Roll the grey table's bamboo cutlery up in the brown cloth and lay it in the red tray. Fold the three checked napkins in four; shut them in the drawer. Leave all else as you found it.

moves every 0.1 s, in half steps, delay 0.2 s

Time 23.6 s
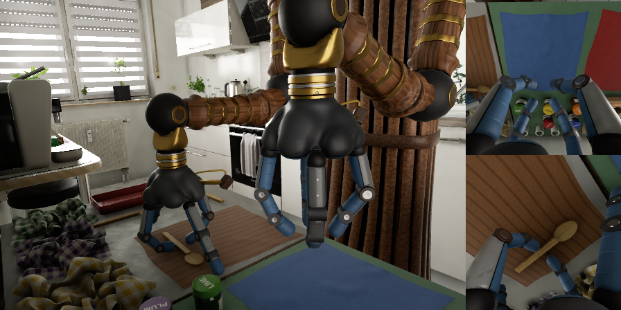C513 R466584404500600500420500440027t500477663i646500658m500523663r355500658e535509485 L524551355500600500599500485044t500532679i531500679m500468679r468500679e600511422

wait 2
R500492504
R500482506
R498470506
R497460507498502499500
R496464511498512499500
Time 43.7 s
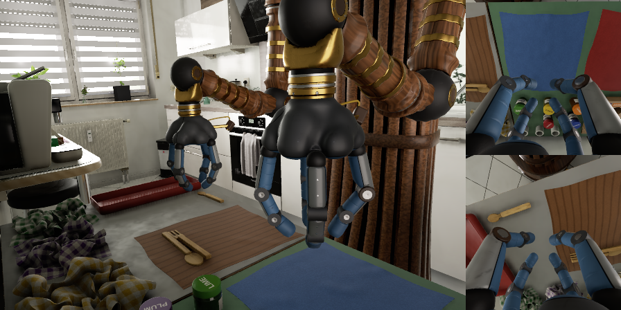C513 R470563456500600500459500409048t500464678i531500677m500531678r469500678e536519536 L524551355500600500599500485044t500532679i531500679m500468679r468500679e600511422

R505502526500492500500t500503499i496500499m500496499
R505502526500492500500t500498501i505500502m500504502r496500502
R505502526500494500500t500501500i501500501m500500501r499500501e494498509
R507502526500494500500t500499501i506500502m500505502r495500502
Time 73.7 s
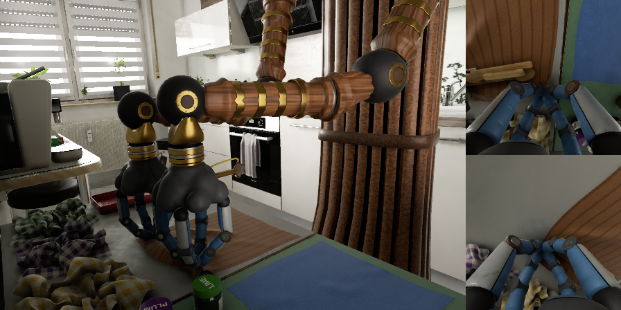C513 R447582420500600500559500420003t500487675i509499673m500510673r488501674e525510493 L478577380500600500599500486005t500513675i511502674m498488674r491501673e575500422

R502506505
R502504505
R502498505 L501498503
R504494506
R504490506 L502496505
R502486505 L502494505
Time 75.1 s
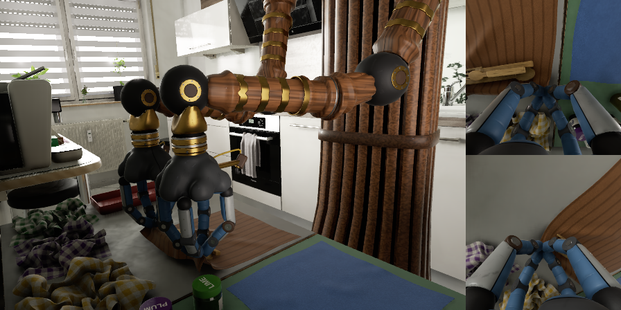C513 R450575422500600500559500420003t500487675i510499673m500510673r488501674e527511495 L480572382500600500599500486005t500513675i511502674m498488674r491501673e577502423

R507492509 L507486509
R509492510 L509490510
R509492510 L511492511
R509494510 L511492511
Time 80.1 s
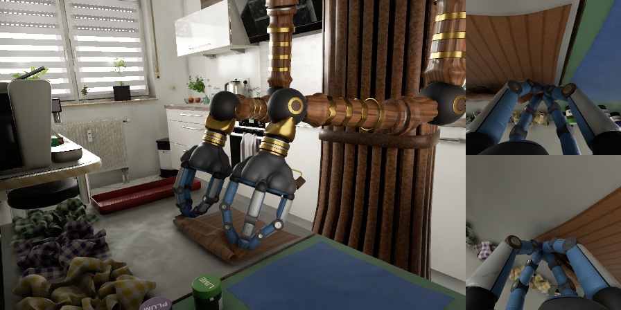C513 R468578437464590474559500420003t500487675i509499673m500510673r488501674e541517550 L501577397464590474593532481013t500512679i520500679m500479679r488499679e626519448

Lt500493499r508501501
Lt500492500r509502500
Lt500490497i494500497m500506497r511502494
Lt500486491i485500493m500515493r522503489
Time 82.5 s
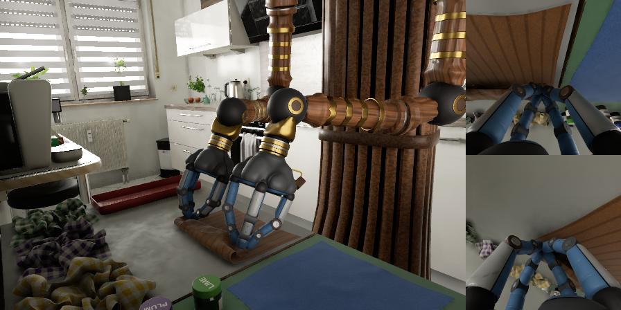C513 R469580438460587470560500420003t500487675i509499673m500510673r488501674e542516555 L501577397464590474593531481005t500510680i514499680m502485680r489497681e626519448

Rt500485504i519501506m500518506r484499504 Lt500516500i516500500m499485500r483501500
Rt500485504i519501506m500518506r483500505
Rm500512503
Ri512501503
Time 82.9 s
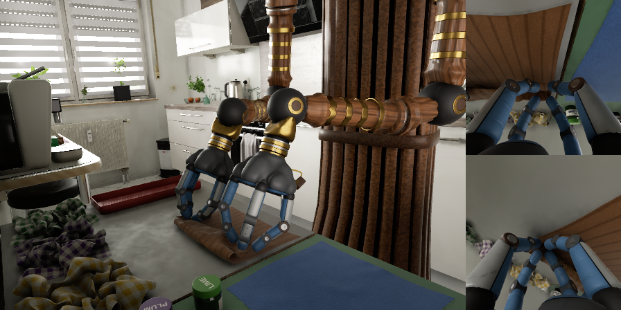C513 R469580438460587470560500420025t500476678i519499676m500521677r479500677e542516555 L501577397464590474593531481033t500528679i525499678m501475678r474498679e626519448

Ri512501504 Lr499501500
Ri513501505r499500500 Lt500499500r500501500
Ri514501505 Lr501501500
Ri515501506 Lr501501500
Ri516501506
Ri517501506
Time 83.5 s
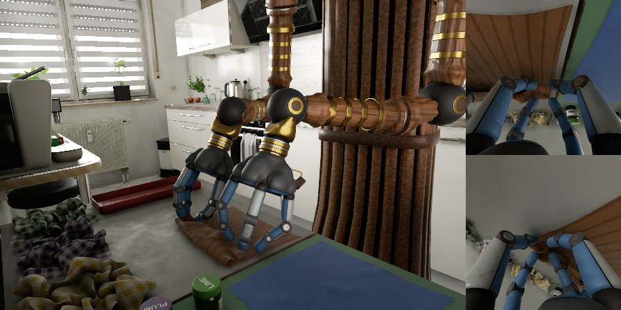C513 R469579437460587470560500420040t500470679i524500676m500529679r470500679e542516555 L501577397464590474593531481040t500530679i530499679m500470679r470500679e626519448

Ri518501507
R503506508i519501507 L504496506
R508504512501500498500i520501507 L511492511
R515502517501500496500i520500507 L518488516
R516498519504500495500i519500507 L522482515501500498500
R513492516506502491500i518500506 L517476505505500493500
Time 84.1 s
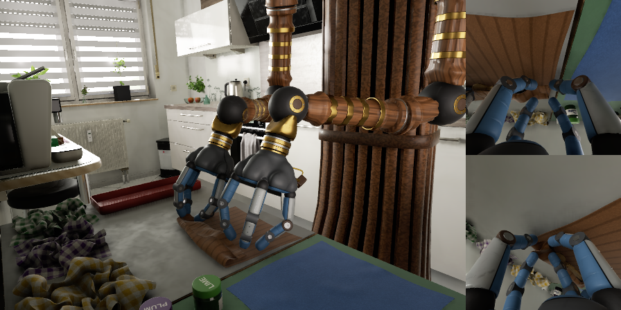C513 R470579438460587470560500420040t500470679i527501677m500529679r470500679e542516556 L502576398464590474593531481040t500530679i530499679m500470679r470500679e627519449

R508490512506502490500 L514476493506500490500
R506486507509500488500i510499503 L513476484510500487500
R505482504510500487500i505499501 L513474479510500485500
R505478504510500487500i493499498 L517474474511500483500
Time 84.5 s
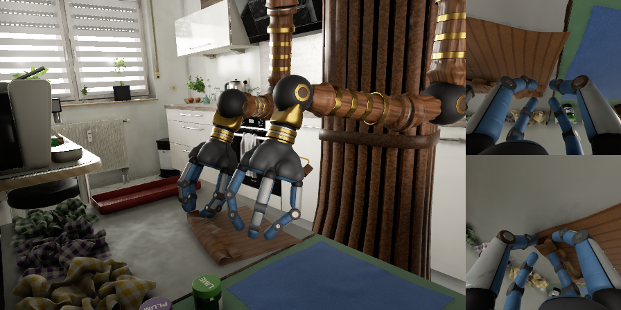C513 R473576441465590474559500419040t500470679i540501682m500529679r470500679e542516556 L507572399468592476594528482040t500530679i530500679m500470679r470500679e628519449

R505478504509500488500i487500496 L518476475511500483500
R504480500509500488500i487500496 L517478474513500484500
R503480499510500487500 L515480472510498485500
R502482494510500487500 L514480469510500487500
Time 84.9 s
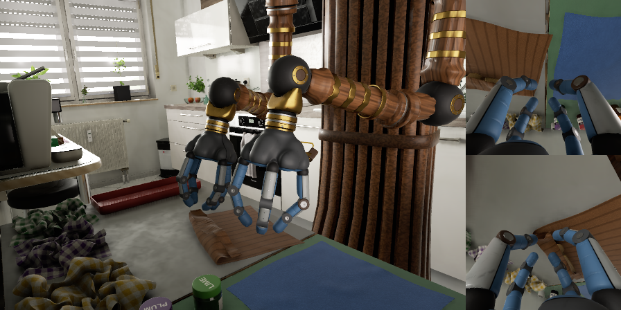C513 R475572442474595481559500419040t500470679i538500682m500529679r470500679e541517549 L511566394479597485597518483040t500530679i530500679m500470679r470500679e620518445

R502482490510500487500 L512482468507500488500
R500482485511500487500 L510482465506500490500
R497484481511500487500 L506484464506500491500
R492486476510500487500 L503484460506500491500
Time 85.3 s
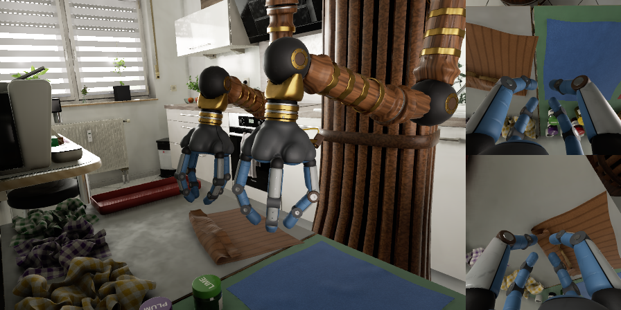C513 R475567440484598487559499419040t500470679i530500679m500529679r470500679e540518539 L514562386489599492598510485040t500530679i530499679m500470679r470500679e613517439

R491486473510500487500 L502484458506500490500
R492488471509500488500 L499486459506500491500
R493490474508500490500 L499490463505500493500
R495492481505500493500 L500492472502498494500
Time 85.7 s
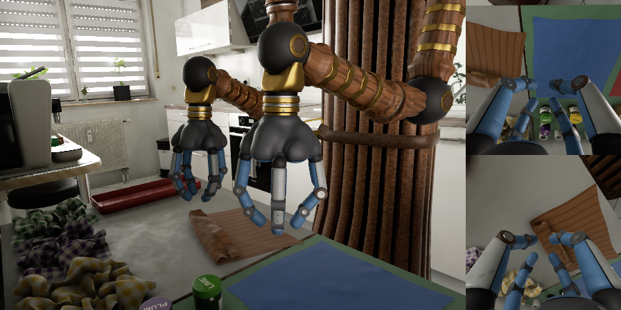C513 R475564435494600495559500420040t500470679i530500679m500529679r470500679e537518524 L515558377496600497599504485040t500530679i530499679m500470679r470500679e605515433

R497494486502500494500 L498494482501500496500
R498498495 L500498494
L500498500
hold
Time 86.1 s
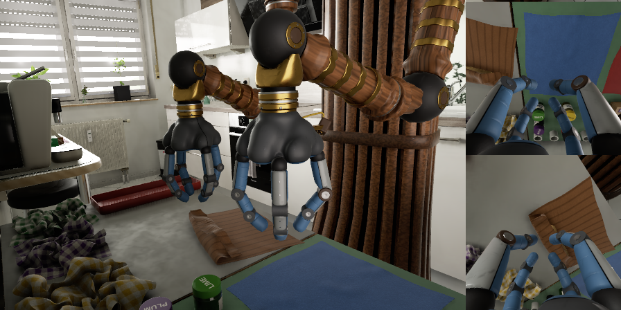C513 R474562429500600500559500420040t500470679i530500679m500529679r470500679e535517513 L515556370500600500599500485040t500530679i530499679m500470679r470500679e600513428

hold
hold
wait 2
R501502503 L499502504
hold
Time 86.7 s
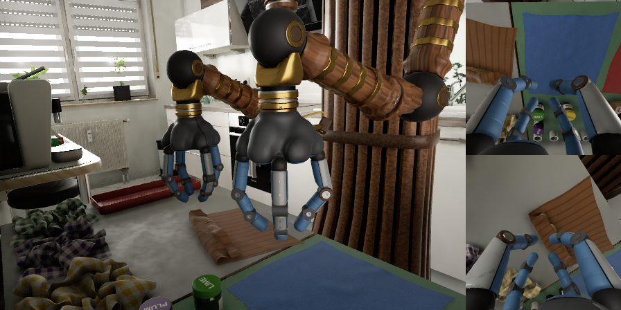C513 R473562429500600500559500420040t500470679i530500679m500529679r470500679e535517512 L515556370500600500599500485040t500530679i530499679m500470679r470500679e600512428

hold
hold
R501502503500504500500t500495500i504500500m500505501r495500500
R504502501500506500500t500490500i510500500m500511501r490500500
R504504500500510500500t500485500i515500500m500515500r485500500
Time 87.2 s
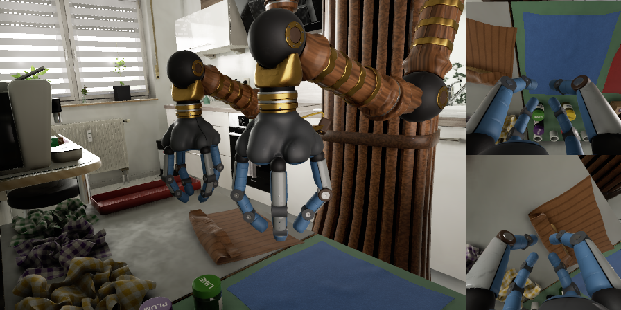C513 R474562429500600500559500419040t500470679i530500679m500529679r470500679e535517513 L515556370500600500599500485040t500530679i530499679m500470679r470500679e599512428

R503504499500514500500t500484500i517500500m500518500r482500500
R503504497500516500500t500483500i518500500m500518500r481500500
R505506498500516500500t500483500i518500500m500519500r481500500
R506506496500518500500t500483500i519500500m500518500r482500500
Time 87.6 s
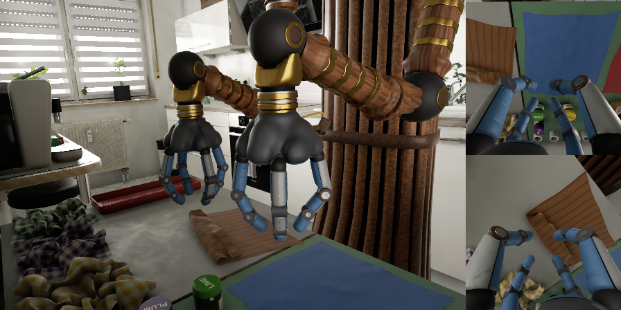C513 R474563428500600500552500414076t500452679i547500679m500547679r453500679e535517512 L515556370500600500599500485040t500530679i530499679m500470679r470500679e599512428

R506506496500518500500t500483500i519500500m500518500r482500500
R506504496500518500500t500487500i514500500m500514500r486500500
R505504498500518500500r492500500
R505506498500518500500
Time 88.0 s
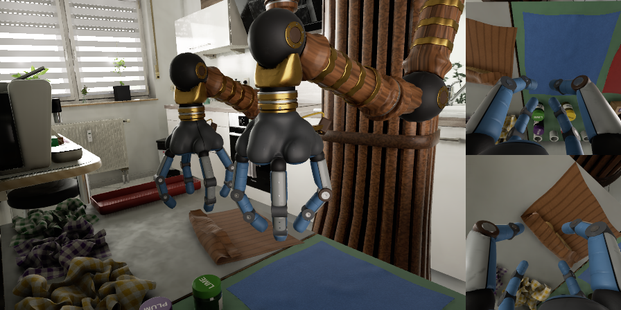C513 R476564427500600500539500408120t500430679i570500680m500569679r431500679e535517512 L515556370500600500599500485040t500530679i530499679m500470679r470500679e599512428

R505506498498518499500
R506506496498518499500
R506506496500518500500
R506504496500518500500
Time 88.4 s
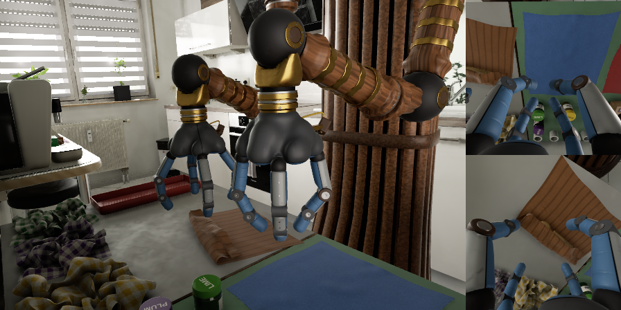C513 R477565426500600500528500404130t500425679i574500679m500574679r426500679e535517511 L515556370500600500599500485040t500530679i530499679m500470679r470500679e599512428

R505504498500518500500
R505506498500518500500
R506506496500518500500
R506504496498518499500
